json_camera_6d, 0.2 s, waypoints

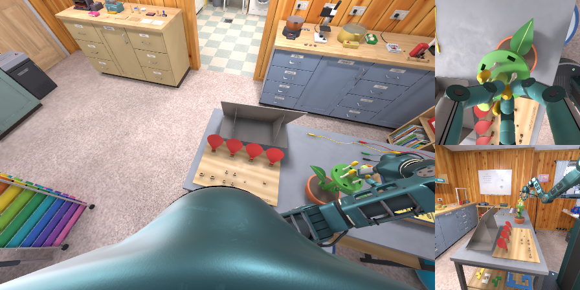R 513 109 540, 10 34 93, -65 74 -20, 9, tips 0 -13 151, 11 6 152, -11 6 152. Base. Camera 819, 0 -53 -85
{"arm": {"position": [0.513, 0.109, 0.540], "rotation": [0.756, 0.583, -0.299, -0.647, 0.736, -0.200], "gripper": 0.009, "thumb": [0.000, -0.013, 0.151], "index": [0.011, 0.006, 0.152], "middle": [-0.011, 0.006, 0.152]}, "base": [0.000, 0.000, 0.000]}

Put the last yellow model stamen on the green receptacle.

{"arm": {"position": [0.513, 0.111, 0.544], "rotation": [0.756, 0.583, -0.299, -0.647, 0.736, -0.200], "gripper": 0.000, "thumb": [0.000, -0.004, 0.146], "index": [-0.005, -0.001, 0.142], "middle": [0.005, -0.002, 0.143]}, "base": [0.000, 0.000, 0.000]}
